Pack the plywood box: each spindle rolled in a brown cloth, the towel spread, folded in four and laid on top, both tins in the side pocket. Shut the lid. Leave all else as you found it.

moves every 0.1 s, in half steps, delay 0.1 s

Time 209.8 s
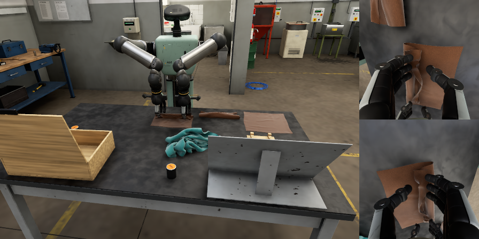C528 R462657569503598518519482597031t500475645i523522646m500524647r477523647e411559605 L502657563504598518482518403030t500525645i523478647m500477647r477477647e552556596

R500486497490500501500 L497486497490500501500
R500486497490500501500 L500486497489500502500
R500486497490500501500 L500486497489500502500
R500486497489500502500 L500486497490500501500
R499486499491500503500 L500488497491500503500
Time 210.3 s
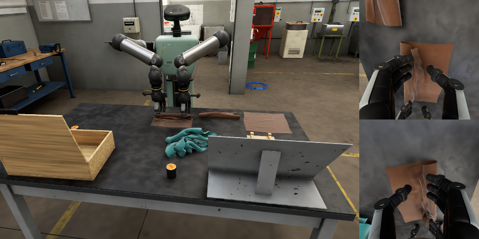C528 R462653568501600508519492598032t500474645i523523646m500524647r477523647e408555607 L501653561502600508482508402031t500525645i523477647m500477647r477477646e556553597

R500490500496500501500 L500492500
hold
hold
hold
R496502490496500501500 L499502490497500500500
R495506477 L497504476494500500500
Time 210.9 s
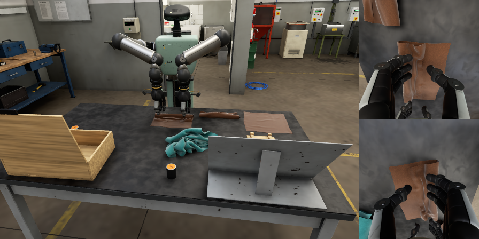C528 R462652567501600506519494598032t500474645i523523646m500524647r477523647e408555608 L501652560501600505482505402031t500525645i523477647m500477647r477477646e557553597

R495508472496500501500e517502495 L495508472494500500500
R495510472494500500500 L495510472494500500500
R494510476494500500500 L497512476496500501500
R495514480496500501500 L495514480496500501500
R498520483 L496520484
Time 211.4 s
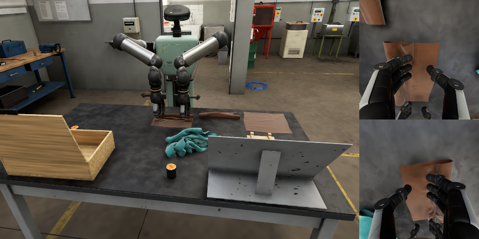C528 R460655559500600501519499598032t500474645i523523646m500524647r477523647e411556606 L500655552501600501482501402031t500525645i523477647m500477647r477477646e554556596

R498524486 L498522486
R497524491 L499524490
R497522494 L499524496
R500516497 L499516499
R500512500 L500510500
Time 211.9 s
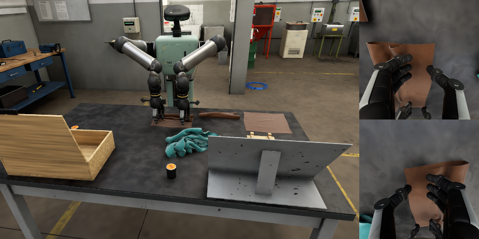C528 R460662556500600501519499598032t500474645i523523646m500524647r477523647e412560605 L499662549501600500482500402031t500525645i523477647m500477647r477477646e551560595

L501504501
hold
hold
hold
R501504501 L501502501
R501508501 L501506501
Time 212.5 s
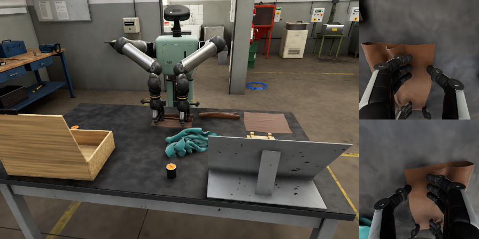C528 R460663555500600501519499598032t500474645i523523646m500524647r477523647e412561604 L499663549501600500482500402031t500525645i523477647m500477647r477477646e551561595

R501508501 L500508503
R499506501 L500504503
R500504503 L500504503
R500504503
Ri500500501 L500504503
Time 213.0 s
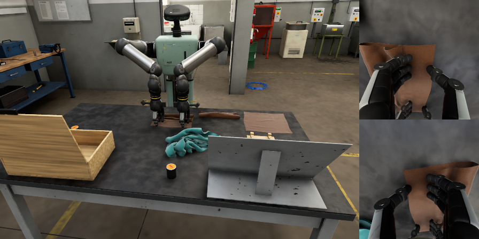C528 R460665555500600500519500598032t500475645i523523646m500524647r477523647e413562604 L499664549501600500482500402031t500525645i523477647m500477647r477477646e551561594

hold
hold
Ri500501501 Li500499500
R500506503
Rt500501500
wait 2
Rt500504500i500497500m500497500r500496500 L501504504t500497500i500504500m500504500r500503500
R500504506t500505500i500496500m500495500r500495500 L501504507t500496500i500505500m500505500r500505500
R501504507t500505500r500495500 L501504507i500505500m500505500
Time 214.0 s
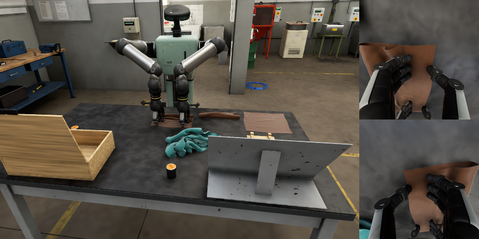C528 R460665555499600501519500598029t500476645i523522646m500523647r477522647e413562604 L499664549501600499482500402028t500524645i523478647m500478647r477478646e551561594

R500504508t500505500i500496500m500495500r500495500 L501504507t500496500i500505500m500505500r500505500
R500504508t500505500i500496501m500495500r500495500 L503504509t500496500i500505500m500505500r500505500
R501504507t500505500i500496501m500495500r500495500 L503504509t500496500i500505500m500505500
R501502507t500505500i500496501m500495500r500495500 L503504509t500496500i500505500m500505500r500505500
R501504507t500505500i500496500m500495500r500494500 L501504507t500496501i500505500m500505500r500505500
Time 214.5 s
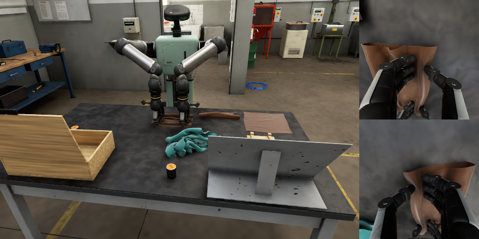C528 R460665557499600501519499598014t500483645i523515646m500515647r477514647e412562604 L499664550501600500482500402015t500518644i523486647m500486647r477485646e552561595

R500504506t500505500i500495500m500495500r500494500 L501504507i500505500m500505500
R501504507t500505500m500495500r500494500 L501504507t500496501i500505500m500505500r500505500
R501502507t500504500i500496500m500495500r500494499 L503504509t500496500i500505500m500505500r500505500
R500504506t500504500i500496500m500495500r500494499 L503504509t500495500i500505500m500505500r500505500
R500504506t500504501i500496501m500495500r500494500 L503504509t500495500i500506500m500506500r500505500
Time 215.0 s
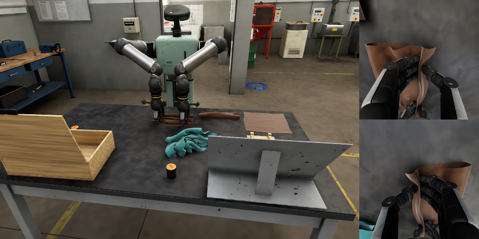C528 R460665558500600501519500598001t500490645i523509646m500508647r477507647e411562604 L500664552501600500482500402003t500513645i523493647m500492647r477492647e553561595

Rt500504500m500495500r500495500 Li500506500m500506500r500505500
Rt500501500i500496501m500494500r500495500 Lt500496500i500506500m500506500r500505500
R500504503t500500499i500495500m500493499 L501504501t500500499m500502499r500505500
Ri500494500m500498499 Lt500495498i500503499m500505498r500502499
Rt500506498i500498499m500495498r500498499 Lt500486494i500506497m500509496r500505497
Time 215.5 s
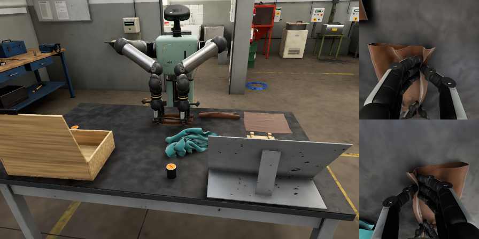C528 R461665559500600501519500598000t500488646i523503647m500506648r477501647e411562604 L500664552501600500482500402000t500512645i523500647m500494647r477498647e553561595

Rt500514494i500496497m500492496r500494497 Lt500479490i500509495m500513494r500508495
R499502501t500521490i500493495m500488494r500491495 Lt500478489i500509495m500515494r500509496
Rt500523488i500492496m500486494r500490495 Lr500507497
hold
R497504503i500497499
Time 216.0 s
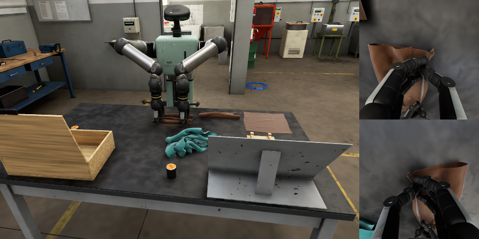C528 R461665558500600501518500598000t500491645i523496643m500508648r477498645e411562604 L499664552500600500482500402000t500509645i523508642m500493648r477503644e553561595

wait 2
R498500504 L504500504
R500496506 L503496506
R498490507m500484493 L504492507
R498484510499502501500 L504486510
R501478513497502500500 L505480514499500501500
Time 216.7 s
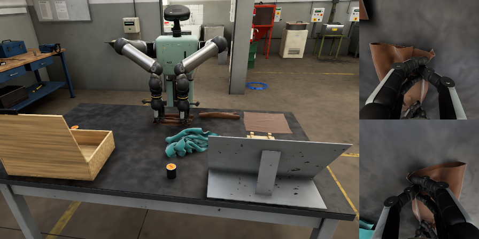C528 R461664559500600501518499598000t500492645i523494642m500508648r477498645e411561605 L499664552500600500482500402000t500508644i523509642m500492648r477503644e554560595

R501476516 L505478517m500518492
R501476518 L505476517
R501476518 L505476520
R502478520499502501500 L506480521497500500500
R502480523 L506482524
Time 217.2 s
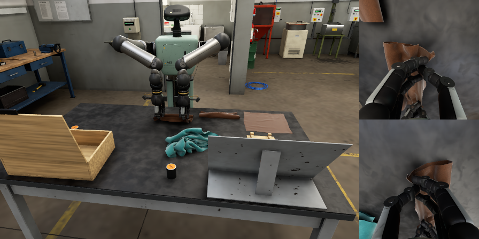C528 R462658563500600499519501598000t500492645i523494642m500508648r477497645e408557607 L500658557500600499481499402000t500508644i523509641m500492649r477503644e559556596

R503482527497500500500 L508482526
R502484528497500500500 L506484527497500500500
R502488528496500501500 L508490529
R503490530 L508492529497500500500
R503494530497500500500 L508494529496500501500
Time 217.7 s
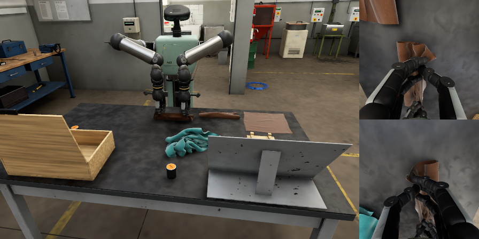C528 R463654570499600496519504598000t500492645i523494642m500508648r477497645e405554609 L501654563499600497481497402000t500508644i523509641m500492648r477503644e564553598

R505496531496502501500 L507498531
R505500531 L507502531497498500500
R503502530497500500500 L508504529497498500500
R503506530497500500500 L508506529497500500500
R503508530496500501500e503498500 L506508530496500501500
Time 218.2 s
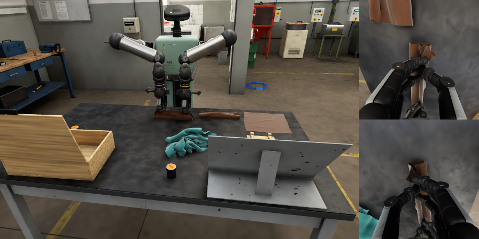C528 R464654577499600493519507598000t500492645i523494642m500508648r477497645e403554610 L503654571498600493482493402000t500508644i523509641m500492648r477503644e568553599

R503512530 L506510530
R505512528499500501500 L508512529497500500500
R505514528499502501500 L508512526e503502500
R503514527 L508514526e503502500
R502514526 L506514524
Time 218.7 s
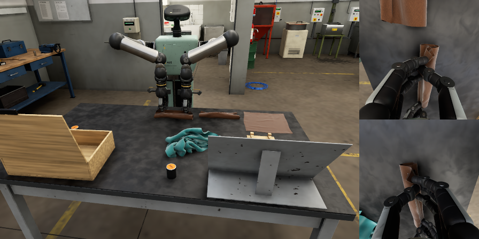C528 R466658584498600491519509598000t500492645i523494642m500508648r477497645e403555609 L504658578498600491481491402000t500508644i523509641m500492648r477503644e571553599

R502514526 L506514524
R502514523501500499500 L506514521501500499500
R501512518503500500500 L506512519
R499510517503500500500 L505510517504500499500
R500510514503500500500 L505510514
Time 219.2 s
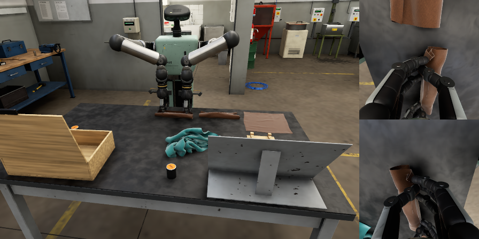C528 R467661589498600492519508598000t500492645i523494642m500508648r477497645e404557608 L505661583498600492481491402000t500508644i523509641m500492648r477503644e571555599

R500508511503500500500 L504508513504500499500
R500506511503500500500 L504506510
R500504508503500500500 L504504507
R500502506 L503502506501500499500
hold
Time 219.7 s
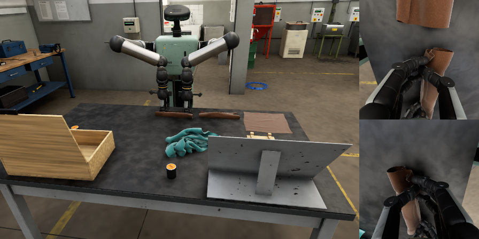C528 R467663592499600494519506598000t500492645i523494642m500508648r477497645e404558608 L505663585498600494481494402000t500508644i523509641m500492648r477503644e571556599

L501500501
hold
hold
R498498507t500519489 L504498507m500517493r500504498
R498496513t500511493i500507502m500491495r500502499 L505496511t500491494i500491503m500508495r500496500
R500494514t500494499i500518504m500506498r500516502 L505494514t500509499i500479505m500492498r500483502
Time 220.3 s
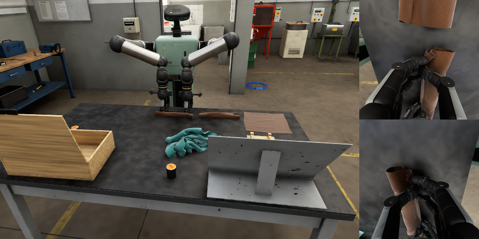C528 R467663593499600494519506598000t500492645i523494642m500508648r477497645e404558608 L506663586499600495481495402000t500508644i523509641m500492649r477503644e571557599

R500492514t500482501i500523504m500515499r500525502 L507494516t500521501i500466505m500486498r500477502
R501492516t500479501i500525503m500517499r500523501 L504494516t500525502i500473503m500482499r500472502
R504492516501500499500t500483501r500517500 L502492514t500519501i500481501m500483500
R502492514t500492500m500506500r500509500 L502490514501500499500t500510500i500489500m500490500
R501490513 L501488513r500496500
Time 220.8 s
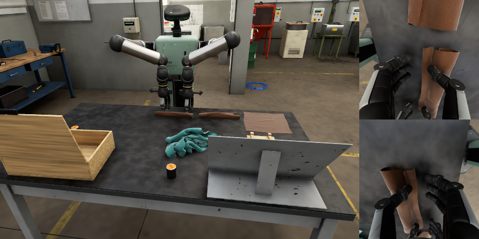C528 R468661596499600495519505598034t500474645i523523647m500525646r477524646e403557608 L507661590499600495481495402040t500530645i523475647m500472647r477472646e573555599

R501488513503500500500 L501488513503500500500t500501500r500499500
R502488511 L502488511
hold
R501496504
hold
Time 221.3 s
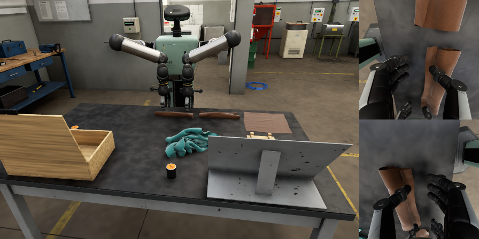C528 R468659598499600496519504598035t500473645i523525647m500525647r477525646e403556609 L507659591499600496481496402042t500531645i523471647m500471646r477471646e574554600

hold
R500480503503500500500 L500482503503500500500
R498462504504500499500e493476512 L501464504504500499500
R494456505504500499500 L501456501504500499500
R488458508504500499500 L501458501
R481460506 L504460496e505476511
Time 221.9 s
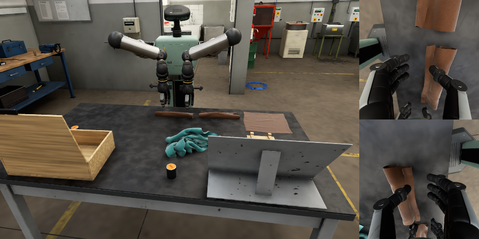C528 R467652599500600499519501598035t500473645i523525647m500525647r477525646e400551612 L507652592500600499481499402042t500531645i523471647m500471646r477471646e575550602

R479464506 L506464495501500499500e505476511
R483474505 L504470496e505484509
R489482505 L503480500e501492504
R494490503 L501490499e501496501
hold
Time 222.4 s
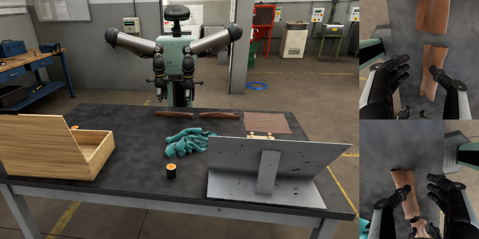C528 R463645600500600500519500598035t500473645i523525647m500525647r477525646e395548616 L509645590500600500481500402042t500531645i523471647m500471646r477471646e576546604

hold
L500498503
hold
B500504500
B501511500
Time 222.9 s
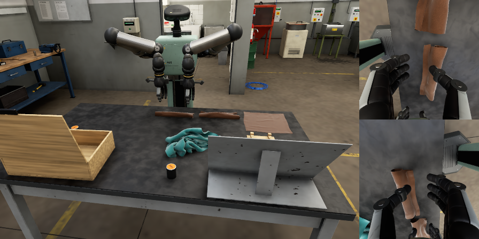C528 R463645600500600500519500598035t500473645i523525647m500525647r477525646e396548616 L509645590500600500481500402042t500531645i523471647m500471646r477471646e577546605

B502519500
R507498502 B503526500
B504534500
B504540500
B505547500
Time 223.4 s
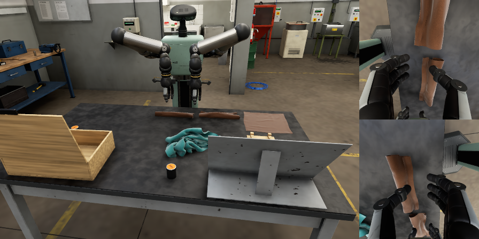C528 R478645597500600500519500598035t500473645i523525647m500525647r477525646e411548613 L524645588501600500481500402042t500531645i523471647m500471646r477471646e592546602

B505552500
B506558500
B506561500
B507565501
B507567501
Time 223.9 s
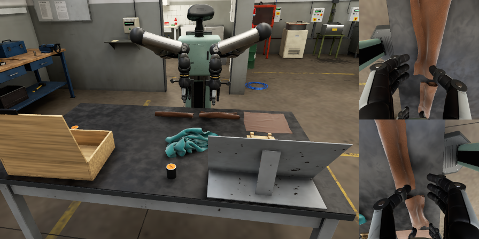C528 R510645592500600500519500598035t500473645i523525647m500525647r477525646e443548608 L556645582500600500481500402042t500531645i523471647m500471646r477471646e623546597

B507570500
B507571500
B507572500
B507571500
B507569500
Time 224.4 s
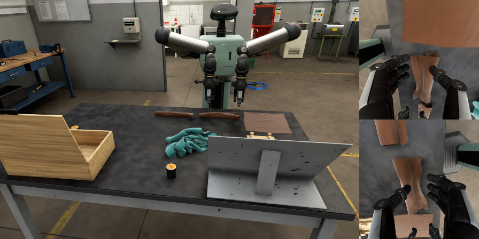C528 R548645586500600500519500598035t500473645i523525647m500525647r477525646e481548602 L594645576500600500481500402042t500531645i523471647m500471646r477471646e661546591

B507567500
B507565500
B506561500
B506557501
B505550500
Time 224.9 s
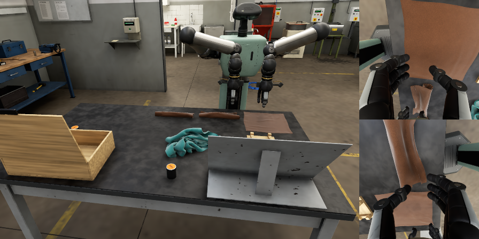C528 R583645580500600500519500598035t500473645i523525647m500525647r477525646e515548596 L628645571500600500481500402042t500531645i523471647m500471646r477471646e695546585

B505544500
B504538500
B503531500
B502524500
B502517500
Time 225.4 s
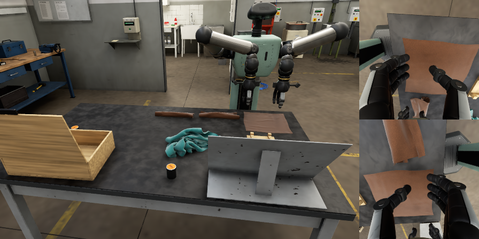C528 R602645577500600500519500598035t500473645i523525647m500525647r477525646e534548593 L647645567500600500481500402042t500531645i523471647m500471646r477471646e714546582

B501509500
hold
hold
hold
hold
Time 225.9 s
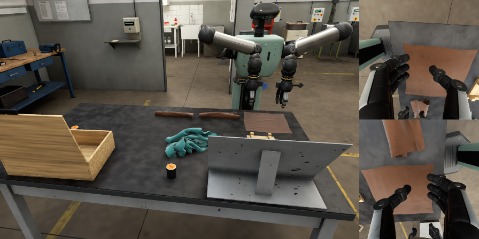C528 R603645577500600500519500598035t500473645i523525647m500525647r477525646e536548592 L649645567500600500481500402042t500531645i523471647m500471646r477471646e717546582

hold
R500498486497500500500t500498500i500502500m500502500r500502500 L504500502t500499500i500502500m500502500r500502500
R497496465493500501500t500496500i500504500m500504500r500504500 L504500502t500495500i500505500m500505500r500505500
R492496442491500503500 L507500502
R491494423489500502500 L510500502t500498500i500501500m500500501r500499500
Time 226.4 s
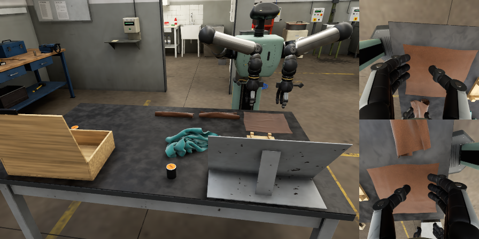C528 R603644569499600496519504598040t500471645i523528647m500528647r477528646e537548592 L650645567500600500481500402036t500528645i523475647m500474646r477475646e718546582

R491494412486500502500 L514500500t500495499i500503500m500503500r500503500
R490494411486500502500e520498492 L516500502t500499500i500501500m500501500r500501500
R490494408484500504500e520496492 L514500503t500496499i500502499m500503499
R490492408483500502500e523500489 L513502502t500500501i500499500m500501500
R490494408483500502500 L513502502i500499500
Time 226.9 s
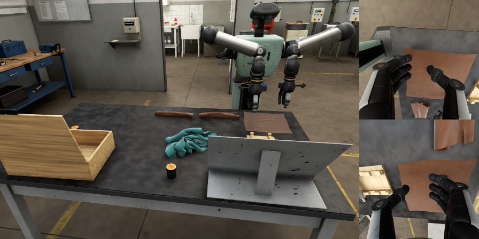C528 R600643544497599484519517597042t500470645i523529647m500529647r477529646e542547590 L654646567500600500481500402031t500525644i523477646m500476646r477476646e721546583

R489496409484500504500 L513502502
R492496409486500502500 L514500500
R492498409486500502500 L513500499500502500500
R492502409486500502500 L511500500
R492506409484500501500 L511500503
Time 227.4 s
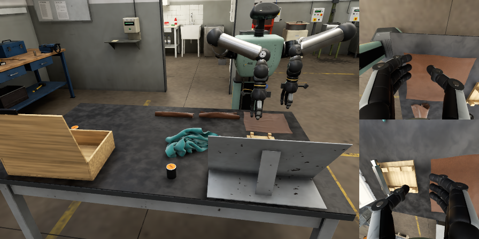C528 R597643518494596472518529594042t500469645i523529647m500529647r477529646e549551586 L657646566500600500480500402032t500526645i523476646m500476647r477476646e724547584

R493508411484500501500e540520481 L513500502
R493508411486500502500 L513500502
R493506408486500502500 L513500502
R493506411486500502500 L513502502
R493510422486500502500 L511502500
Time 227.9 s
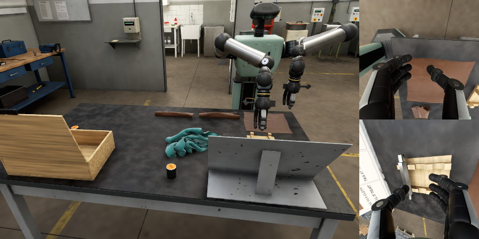C528 R595645493492592461517540590042t500469645i523529647m500529647r477529646e560557581 L661647566500600500480500402032t500526645i523476646m500476647r477476646e727548585

R492516433489500502500 L510500502
R494522450493500501500 L508498503
R497528467 L506500503
R496526481497500500500 L504500502
R496518487
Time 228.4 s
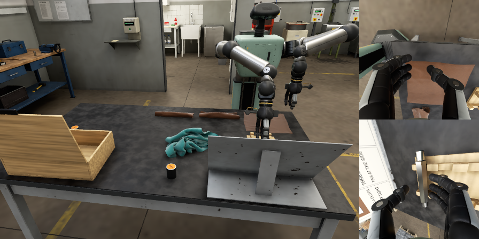C528 R594652480491589456517545588042t500469645i523529647m500529647r477529646e569567577 L663647566500600500480500402032t500526645i523476646m500476647r477476646e729548586

R497508497
hold
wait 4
R497498503
hold
hold
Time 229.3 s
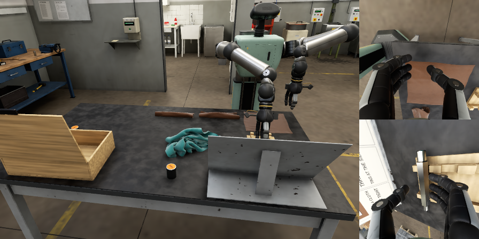C528 R593653479491589456517545588042t500469645i523529647m500529647r477529646e570568577 L663647566500600500480500402032t500526645i523476646m500476647r477476646e729548586

hold
R503500506
R507502507
R511504506
R514506506500498500500
R513508505
